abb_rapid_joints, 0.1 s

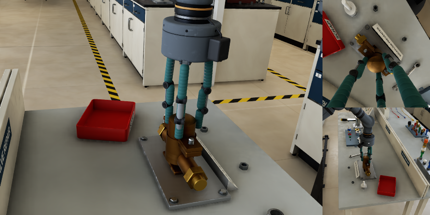R joints -13 0 46 91 -14 51 -91, 620 124 104, 0 -1 -100, -100 -1 0, 53. Torso joints 812. Camera 837 646 396, -28 -86 -42, -96 29 6
MoveAbsJ [-12.8,0.3,45.9,90.5,-13.9,50.8,-90.8], vmax, fine, tool0;
g_MoveTo 53.1;
Set_torso [812.0];

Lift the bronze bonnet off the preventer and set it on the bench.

MoveAbsJ [-12.8,0.2,45.0,90.6,-14.2,51.7,-91.0], vmax, fine, tool0;
g_MoveTo 43.6;
